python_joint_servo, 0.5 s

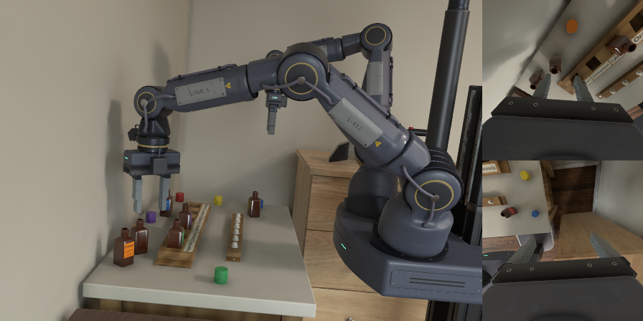R joints 15 1 -4 97 -19 76 -16, 357 -399 243, 0 0 -100, 0 -100 0, 110. L joints -9 56 -2 53 -19 74 -41, 630 156 107, 0 0 -100, -82 -58 0, 46. Torso joints 494. Base. Camera 434 1077 383, 1 -99 -17, -100 -2 8
right.servo_j([0.266, 0.011, -0.070, 1.699, -0.338, 1.326, -0.271])
right.gripper.move(0.110)
left.servo_j([-0.149, 0.979, -0.026, 0.932, -0.339, 1.297, -0.717])
left.gripper.move(0.046)
torso.move(0.494)
base.move(0.000, 0.000, 0.000)

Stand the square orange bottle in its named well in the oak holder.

left.servo_j([-0.047, 1.061, -0.087, 0.701, -0.278, 1.386, -0.538])
